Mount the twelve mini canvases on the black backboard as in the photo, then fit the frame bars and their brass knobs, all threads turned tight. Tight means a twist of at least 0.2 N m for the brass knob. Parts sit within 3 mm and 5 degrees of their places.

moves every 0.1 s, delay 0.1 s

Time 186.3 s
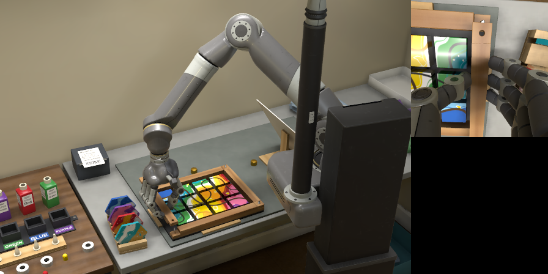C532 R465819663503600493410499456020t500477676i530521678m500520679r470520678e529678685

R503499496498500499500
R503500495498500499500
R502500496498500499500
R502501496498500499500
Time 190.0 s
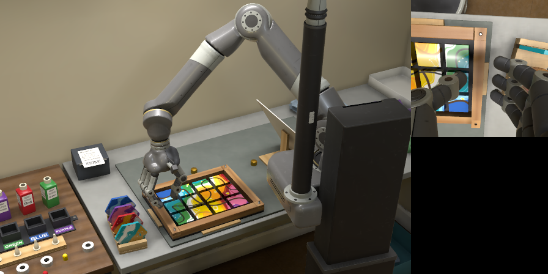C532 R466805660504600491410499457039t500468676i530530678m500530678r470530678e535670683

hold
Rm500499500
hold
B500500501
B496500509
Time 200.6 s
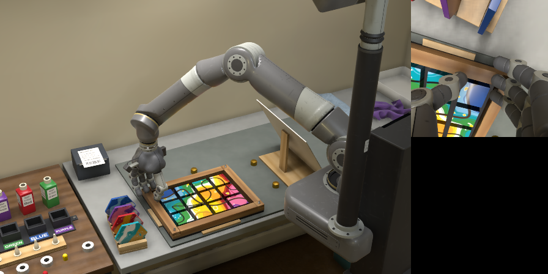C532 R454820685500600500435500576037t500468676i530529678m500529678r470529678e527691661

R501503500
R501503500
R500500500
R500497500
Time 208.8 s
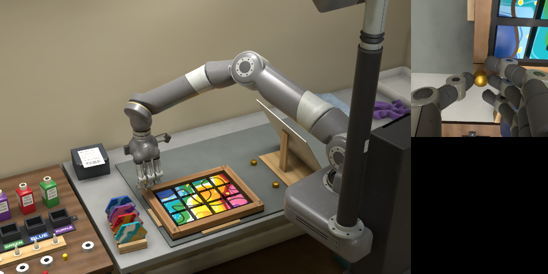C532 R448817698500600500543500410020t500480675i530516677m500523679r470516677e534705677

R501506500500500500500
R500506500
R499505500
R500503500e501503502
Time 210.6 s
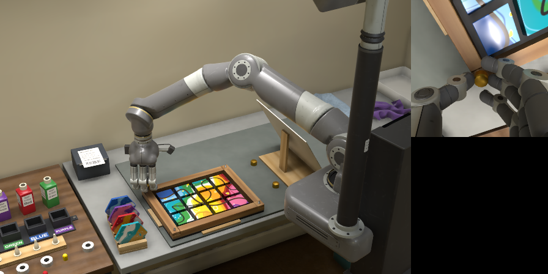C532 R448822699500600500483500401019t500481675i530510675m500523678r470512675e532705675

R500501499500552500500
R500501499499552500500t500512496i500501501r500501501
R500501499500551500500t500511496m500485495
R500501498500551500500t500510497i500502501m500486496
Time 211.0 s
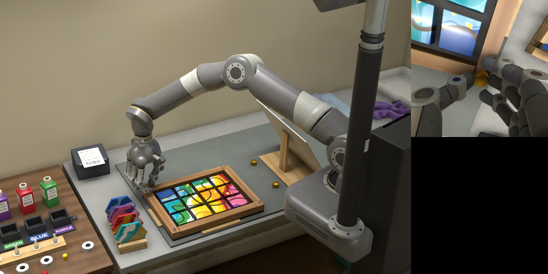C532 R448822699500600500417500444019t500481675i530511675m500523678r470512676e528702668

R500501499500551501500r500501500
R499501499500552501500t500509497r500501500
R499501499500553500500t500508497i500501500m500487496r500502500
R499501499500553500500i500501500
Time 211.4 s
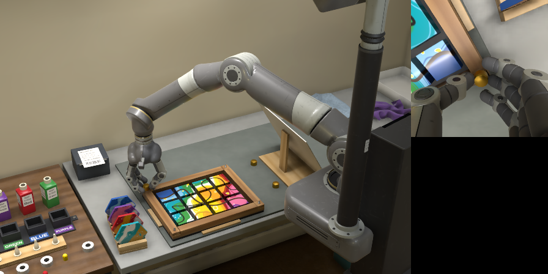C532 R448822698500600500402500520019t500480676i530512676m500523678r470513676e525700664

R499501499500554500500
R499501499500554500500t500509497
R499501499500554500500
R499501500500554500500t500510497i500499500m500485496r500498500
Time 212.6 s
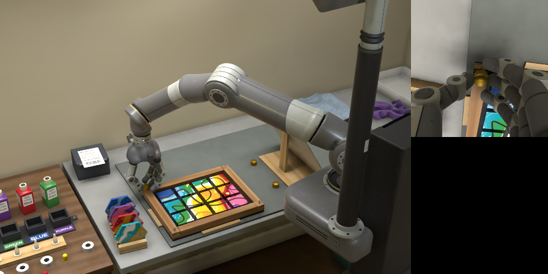C532 R447822698500600500591500541020t500480676i530513676m500523679r470514676e514702646

R500501500500555500500t500510497i500499500m500486495r500499500
R500501501500554500500t500511496i500498500m500485495
R501501500500554500500r500498500
R501500500500553500500
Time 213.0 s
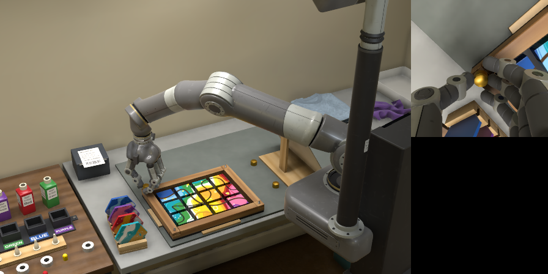C532 R447822699500600500591500458019t500480676i530513676m500523678r470513676e511705640

R501500500500546500500t500510497m500486495
R501501500500534500500t500509497r500501500e495508488
R501501500500526500500t500508497i500501500m500487496e493513484
R500501500500518500500r500502500e492517482
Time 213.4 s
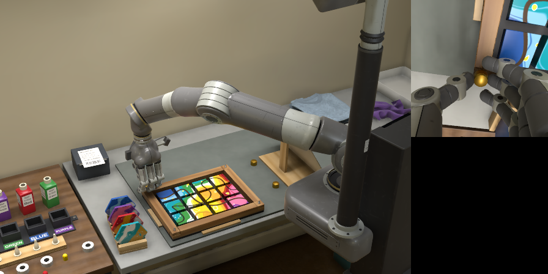C532 R448822699500600500548500412019t500480676i530512676m500522678r470513676e508708634

R500500499500508500500t500507498
hold
Rt500509497
Rr500499500
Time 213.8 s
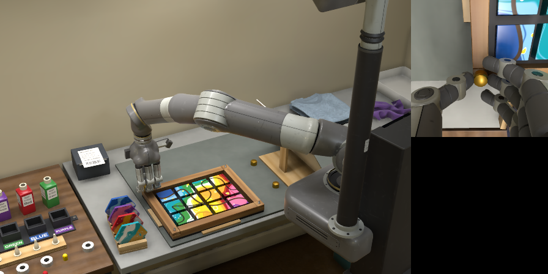C532 R448822699500600500537501407019t500479676i530513676m500522678r470514676e506712629

Rt500505498m500493498
R500501499500498500500t500501500m500499500r500499500e499503496
R500501499500495500500t500498500i500501500m500501500r500502500e498506494
R500501498500491500500t500497500i500503500m500503500r500504500e497506496
R501501498500483500500t500496500i500505500m500504500r500505500
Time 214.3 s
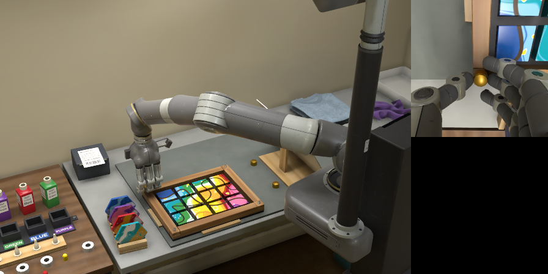C532 R448822699500600501541501409022t500478676i530513676m500523679r470513676e506713628

R501500499500472500500t500495500i500509501m500505500r500508501
R501499500500463500500t500495499i500509501m500502499r500508501
R501499500500454500500i500507501m500500499r500507501
R500499500500449499500t500499499i500504501r500504501
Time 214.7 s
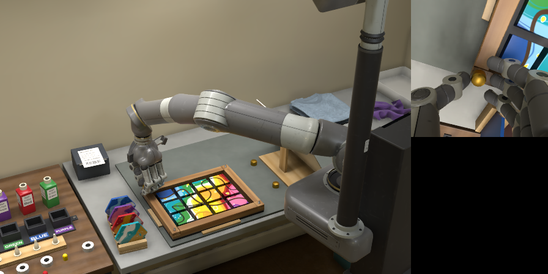C532 R448822698500600500574501432031t500473676i530521677m500527679r470521677e506711629

R500500501500447499500i500503501m500499500
R500500501500445500500t500501500r500501501
R501500501500445500500
R500499500500446500500r500501500
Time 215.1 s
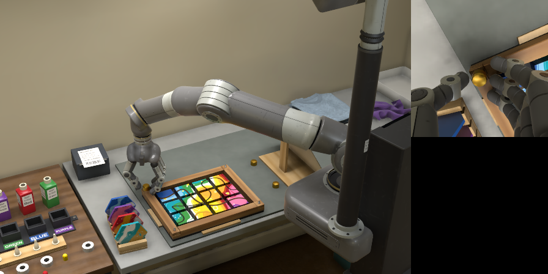C532 R448822698500600500600500508031t500471676i530525678m500526678r470525678e509707635

R500499500500445500500
R500499500500445500500
R500500500500446500500
R499500501500445500500
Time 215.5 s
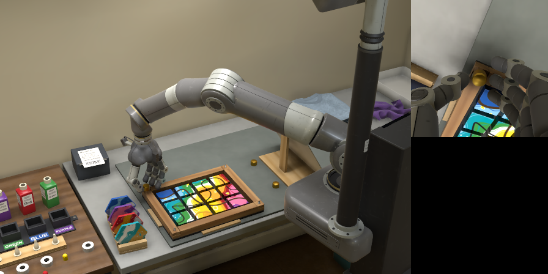C532 R448822698500600501559499581031t500472676i530526678m500526678r470526678e512702641

R500500500500445499500
R500500500500445499500
R500500500499446500500
R500500500499446500500
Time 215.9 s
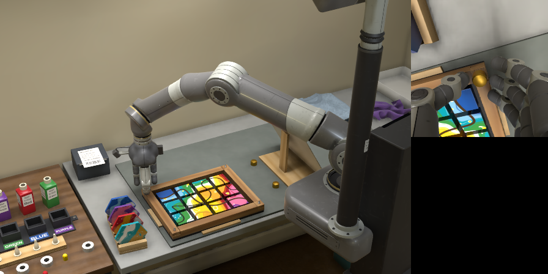C532 R448822698500600501478499597031t500472676i530526678m500526678r470526678e515701648

R500500500500445500500
R500499499500445500500
R500499499500445500500
R500500500500446500500
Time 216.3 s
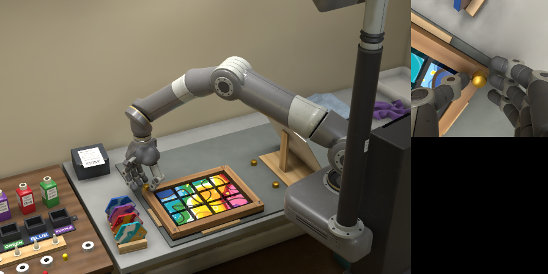C532 R447822698500600500417499556031t500472676i530526678m500526678r470526678e519700654

R501500501500447499500
R500500500500448499500
R500500499500448500500
R501500500500448500500
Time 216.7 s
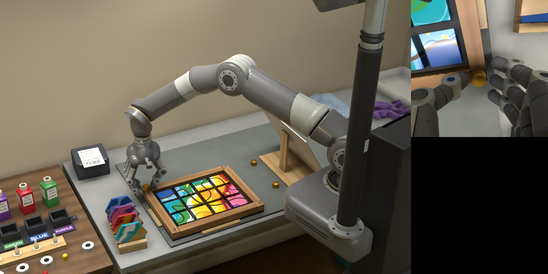C532 R447822698500600500406500467031t500472676i530526678m500526678r470526678e522700660

R501500500500448500500
R500500500500448500500
R500500500500448500500
R500500500500448500500
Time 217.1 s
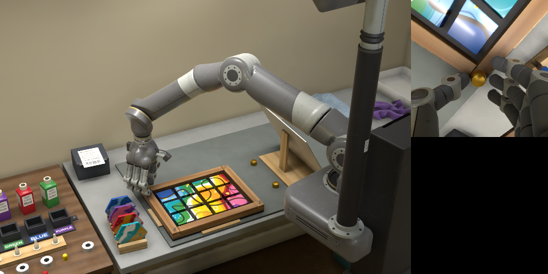C532 R448822698500600500459500409030t500472676i530526678m500526678r470526678e526701665

R501500500500449499500
R501500500500450499500
R500500499500455500500
R500500500500462500500
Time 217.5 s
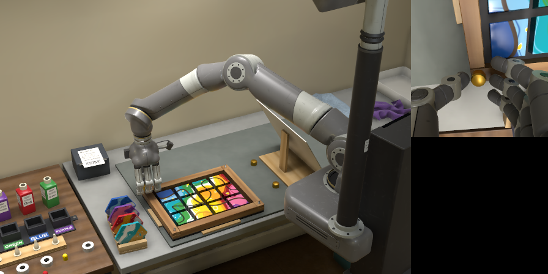C532 R448822698500600500537500407030t500472676i530526678m500526678r470526678e528703669

R500500500500475500500
hold
hold
R500500501500502500500t500501500i500499500m500499500r500499500
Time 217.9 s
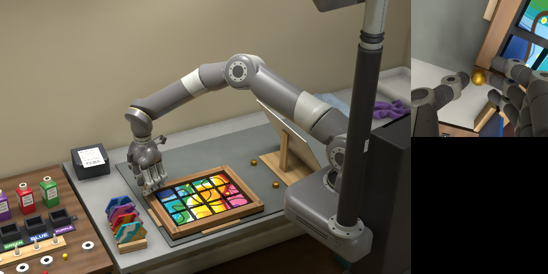C532 R448822698500600500570500428030t500472676i530526678m500526678r470526678e529703671

R500500501500504500500t500504500i500495500m500495500r500496500
R500500501500508500500
R499500501500513500500t500504500i500495500m500495500r500496500
R499500501500523500500t500504500i500495500m500495500r500496500
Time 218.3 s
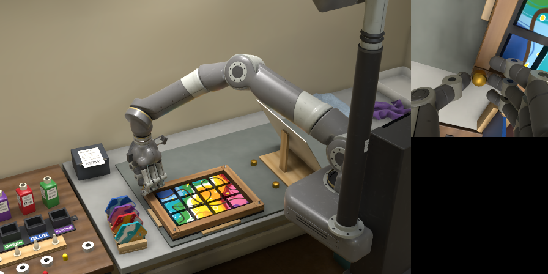C532 R448822698500600501565500424025t500475676i530522678m500523678r470523678e529703671

R500500501500533500500t500504500i500496500m500499500r500496500
R500499501500542501500t500499500r500496500
R501499501500547501500t500503499m500496499r500499500
R502500500500550500500t500510496i500496498m500491497r500497498
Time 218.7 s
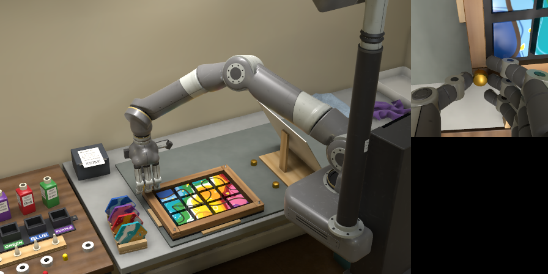C532 R447822699500600500521500402022t500477676i530518678m500523679r470519678e528703669

R501500500500550500500t500518493i500493497m500488496r500493497
R500500500500551500500t500518493i500492497m500487496r500493497
R500499499500552500500t500517493i500494498m500486495r500494498
R500499498500552500500i500496499m500484495
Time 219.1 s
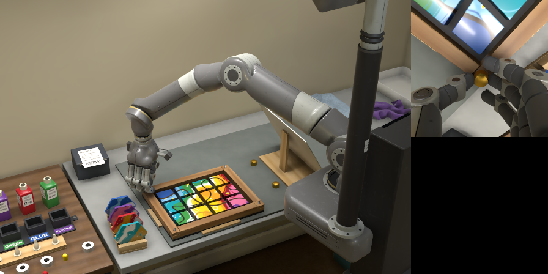C532 R448822699500600500446500416019t500481675i530512675m500523679r470513675e525701665

R499499498500552500500r500498500
R499499498500552501500t500514494
R499499498500552501500
R499499498500553500500t500513495i500501500m500484495r500501500
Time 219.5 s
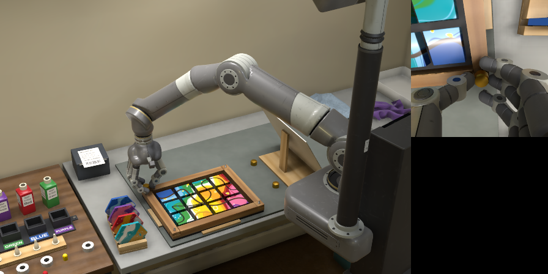C532 R449822698500600500402500481019t500481674i530508674m500523679r470510675e522699660

R498499499500553500500t500512496i500501501m500485496r500501501
R498499499500553500500t500511496i500502501
R499499499500553500500r500501501
R499500499500555500500
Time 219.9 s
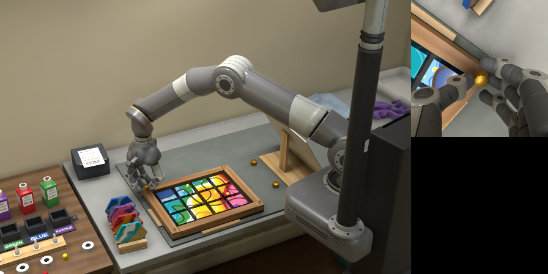C532 R448822698500600500419500559019t500481675i530509675m500523679r470511675e519699654

R499500500500555500500t500510496
R499499500500555500500t500509497m500486496r500501500
R499500500500555500500i500501501
R499500500500555500500
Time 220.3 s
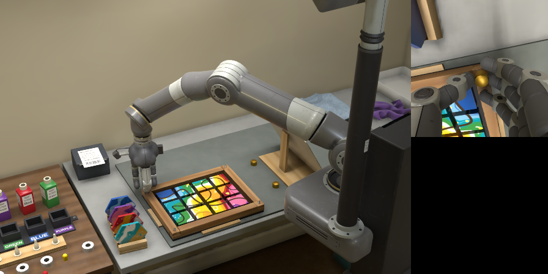C532 R448822697500600500481500598019t500481675i530510675m500523679r470511676e515701648

R499500500500555500500t500508498i500501501m500487496r500501501
R500500501500555500500i500501500m500488496
R500500501501555500500t500507498r500501501
R500500500501555500500t500506498i500501500m500489497r500501500
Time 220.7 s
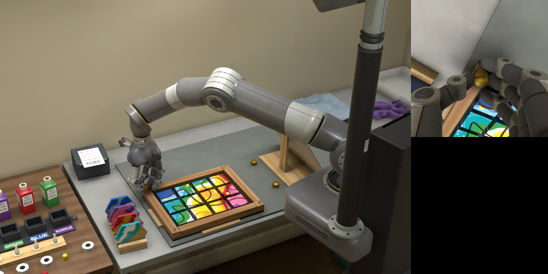C532 R447822698500600500570500571020t500481676i530511676m500523680r470513676e512703642

R500500500500555500500t500505498i500502501m500490497r500502500
R501500501500555500500t500504498
R501500501500555500500
R501500500500555500500m500489496
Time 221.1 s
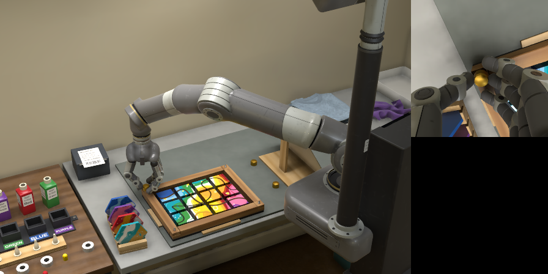C532 R447822698500600500600500504020t500480676i530512677m500523680r470514677e509707636

R500500500500554500500t500507498
R500500500500551500500t500508497i500499499m500489496r500499500
R500500500500544500500t500510496m500488496
R500499500500534500500t500509497r500498500e496511489
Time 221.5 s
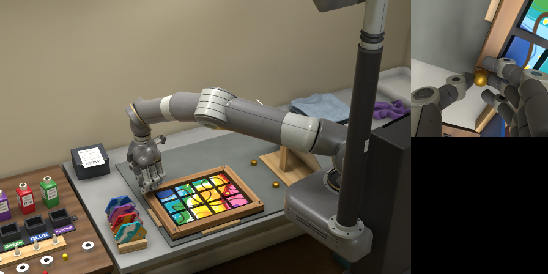C532 R447822699500600500562500422020t500479676i530513677m500523679r470515677e506712631

R500499500500518500500i500499500
R500499499500505500500t500509497
hold
hold
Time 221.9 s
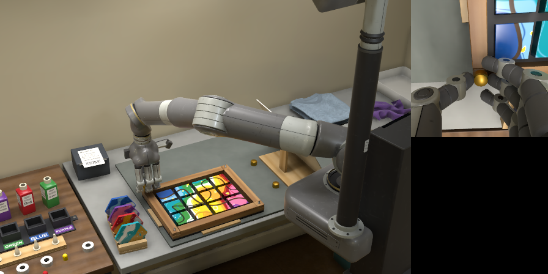C532 R448822699500600500534500406020t500480676i530512676m500522679r470513677e505715628

R500500499500498500500t500506498m500492498
R500500499500496500500t500502499m500498499
R500499498500492500500t500499500i500501500m500501500r500501500
R501500498500486500500t500498500i500503500m500502500r500503500
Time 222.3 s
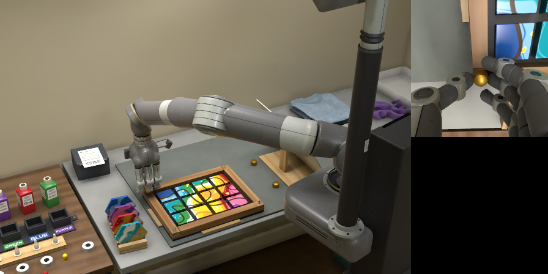C532 R448822699500600500536500407020t500479676i530511676m500523679r470513677e505715628

R501500498500476500500t500497500i500504500m500504500r500504500
R501500499500466500500t500496499i500506500m500505499r500506500
R501500500500456500500t500494499i500510501m500503499r500509501
R501500500500449500500i500510501m500500499r500508501
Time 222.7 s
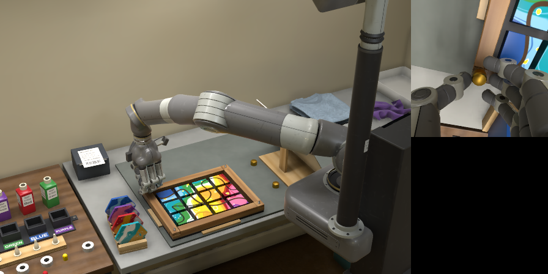C532 R448822698500600501560500420026t500476676i530514676m500525679r470516677e506712629

R501500501500447500500t500498500i500508501r500506501
R500499501500446500500i500504501
R500499501500445500500i500502501
R500499500500445500500
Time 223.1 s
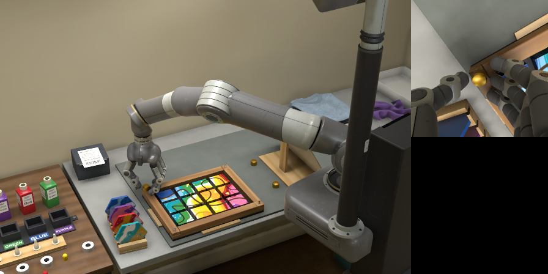C532 R448822698500600500600500496032t500471675i530525677m500527678r470524678e509707635

R500500500500445500500r500501500
R500500501500445500500
R500500501500445500500
R500500500500445500500
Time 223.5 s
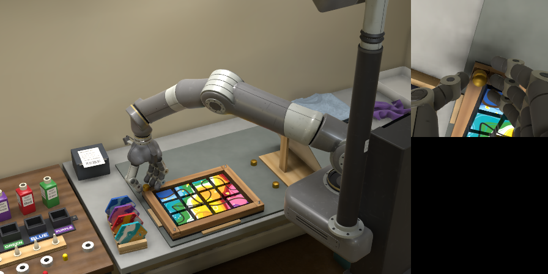C532 R448822698500600500568500574032t500472675i530526678m500526678r470525678e512703641

R500499500500445500500
R500499500500445499500
R500500500500445499500
R500501500500445500500
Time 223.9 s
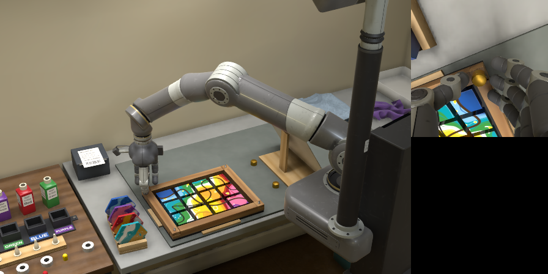C532 R448822698500600500488500599032t500472675i530526678m500526678r470526678e515701648

R500500500500445500500
R500499500500445500500
R500499499499446500500
R501500500500447500500
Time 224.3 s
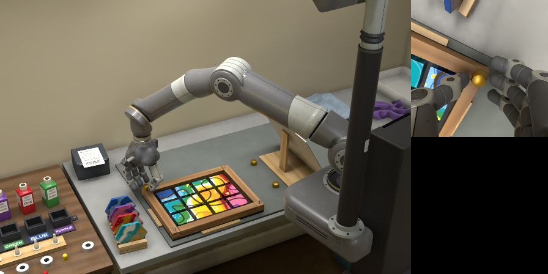C532 R447822698500600501417499556032t500472675i530526678m500526678r470526678e519700654

R500500500500448500500
R500500499500448499500
R500500500500448499500
R500500500500448500500
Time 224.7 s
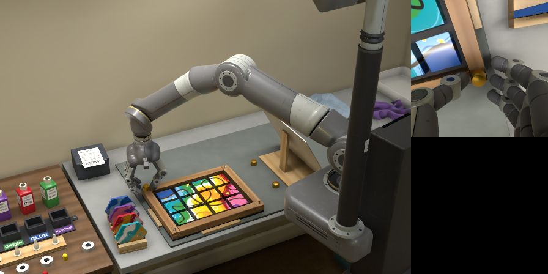C532 R447822698500600500403500477032t500472675i530526678m500526678r470526678e522700660

R501500500500447500500
R501500500500447500500
R500500500500448500500
R500500499500448500500
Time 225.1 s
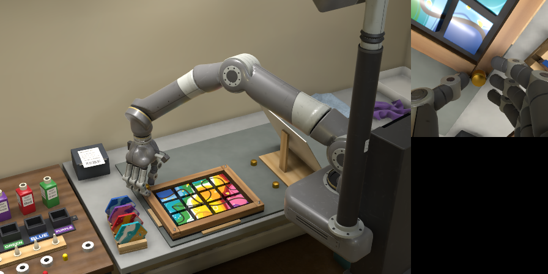C532 R448822698500600500450500413032t500472675i530526678m500526678r470526678e525701665

R501500500500448500500
R501500500500449500500
R500500500500452499500
R500500500500458500500
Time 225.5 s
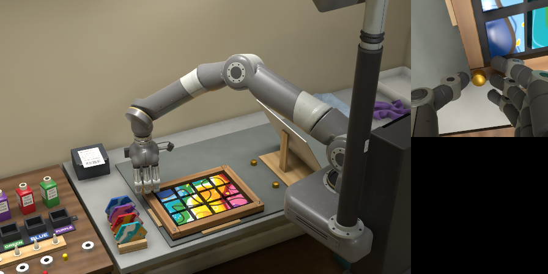C532 R448822698500600500528500404032t500472675i530526678m500526678r470526678e528702669

R500500500500468500500
R501500500500484500500
hold
R500500500500500500500
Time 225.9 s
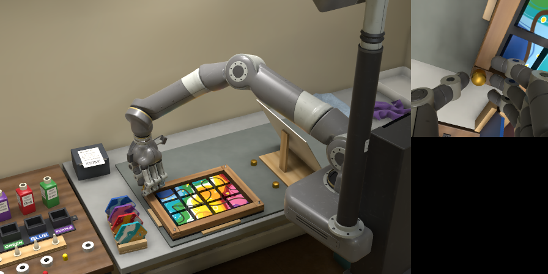C532 R448822698500600500569500428032t500472675i530526678m500526678r470526678e530703671

hold
Rt500505500i500495500m500495500r500496500
R500500500500502500500t500509500
R500500501500504500500t500506500i500495500m500495500r500496500
R499500501500508500500t500500501i500495500m500495500r500496500
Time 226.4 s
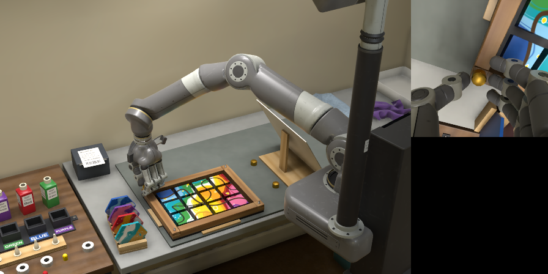C532 R448822698500600500569500427025t500475675i530523678m500523678r470523678e529703671

R500501501500515500500t500498500i500495500m500499500r500496500
R500500501500525500500r500496500
R500500501500535500500t500506498i500498499m500496498r500499499
R500500501500544500500t500514495i500496497m500492497r500496498
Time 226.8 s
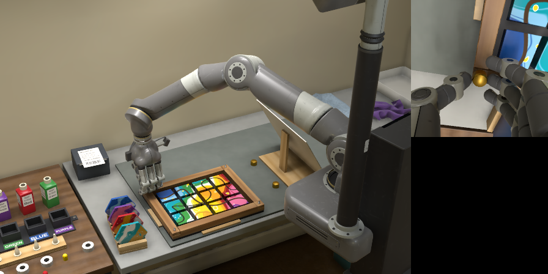C532 R448822698500600500549500413024t500475676i530517678m500522679r470519678e529703670

R500499500500548500500t500520492i500492496m500488496r500493497
R501499500500550500500t500519493m500487496
R501499499500550500500m500486496
R501499498500551500500t500516494m500484495r500497499
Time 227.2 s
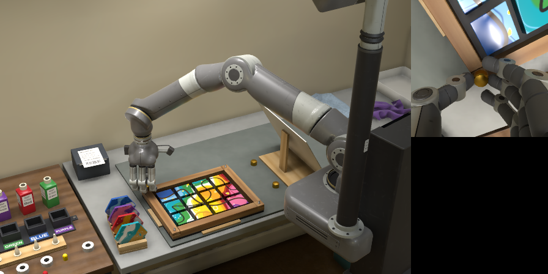C532 R448822699500600500479500402019t500481674i530511675m500523678r470513675e526702667

R500499498500552500500i500498500m500483495
R500499498500552500500t500515494
R500499497501552500500
R499499498501553500500t500513495i500500501r500500501e491496483
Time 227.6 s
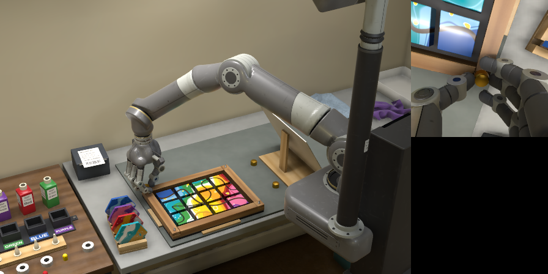C532 R448822699500600500415500447019t500481675i530508674m500524679r470511674e524701662

R499499498500553501500i500501501m500484495
R499499498500552501500t500512496r500501501
R499499498500552500500t500511496i500501501m500485496
R498499499500553500500t500509497i500502501m500488497r500502501
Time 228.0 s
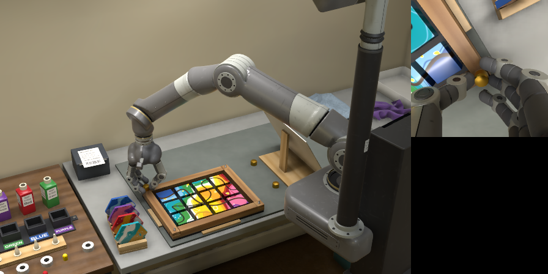C532 R449822698500600500403499526019t500481675i530509675m500523679r470511675e520699656

R498500499500555500500t500508497i500503501r500503501
R499500499500555500500m500489497
R499500499500555500500t500507498m500490497r500502501
R499500500500555500500i500502500m500488496r500502500
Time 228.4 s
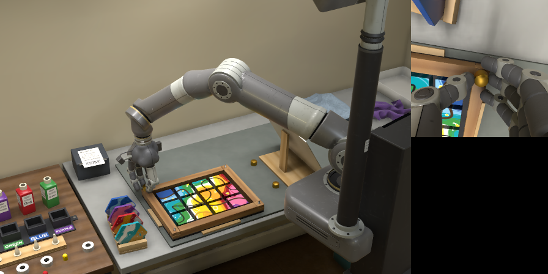C532 R448822698500600500455500589020t500480675i530511676m500524679r470513676e517700650

R499500500500555500500t500506498
R499500500500555500500r500501500
R499500500500555500500
R499500500500555500500t500508497
